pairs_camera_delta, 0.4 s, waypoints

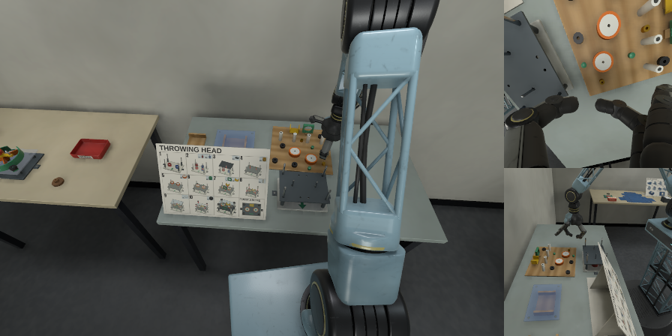R 316 -73 1011, -1 63 78, 48 -68 55, 26, tips 0 -27 157, 30 119 162, 0 22 159, -30 124 158. Base. Camera 1714, 0 -62 -79

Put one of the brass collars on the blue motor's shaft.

position x=+27 y=+19 z=+79 rotation rx=+0.4 ry=+4.2 rz=+5.0 grip=-2 thumb thumb_x=+0 thumb_y=+2 thumb_z=+0 index index_x=+0 index_y=+5 index_z=-5 middle middle_x=+0 middle_y=+1 middle_z=+1 ring ring_x=+0 ring_y=-3 ring_z=+2
